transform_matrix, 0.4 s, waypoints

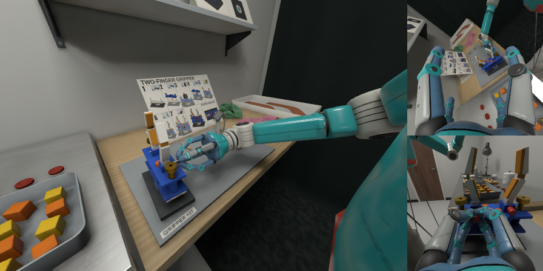R 373 -199 980, 16 99 -3, 69 -13 -71, 7, tips 0 -8 123, 10 0 123, 0 12 123, -10 0 123. L 418 93 1265, 1 -89 -46, -100 -1 0, 126, tips 0 73 123, 73 0 123, 0 -73 123, -73 0 123. Base. Head -42 28. Camera 144 -61 1184, 66 -59 -47, -67 -74 0
right matrix: 0.703 0.694 0.157 0.373 -0.093 -0.129 0.987 -0.199 0.705 -0.708 -0.026 0.980; gripper: 0.007; thumb: 0.000 -0.008 0.123; index: 0.010 0.000 0.123; middle: 0.000 0.012 0.123; ring: -0.010 0.000 0.123
left matrix: 0.002 -1.000 0.005 0.418 -0.458 -0.006 -0.889 0.093 0.889 -0.001 -0.458 1.265; gripper: 0.126; thumb: 0.000 0.073 0.123; index: 0.073 0.000 0.123; middle: 0.000 -0.073 0.123; ring: -0.073 0.000 0.123
base: 0.000 0.000 0.000
head: -0.733 0.487

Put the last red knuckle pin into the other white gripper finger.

right matrix: 0.703 0.694 0.155 0.373 -0.083 -0.137 0.987 -0.200 0.706 -0.707 -0.039 0.980; gripper: 0.012; thumb: 0.000 -0.012 0.124; index: 0.013 0.000 0.124; middle: 0.000 0.015 0.123; ring: -0.014 0.000 0.123
left matrix: 0.002 -1.000 0.006 0.419 -0.459 -0.006 -0.889 0.093 0.889 -0.001 -0.459 1.266
head: -0.733 0.484
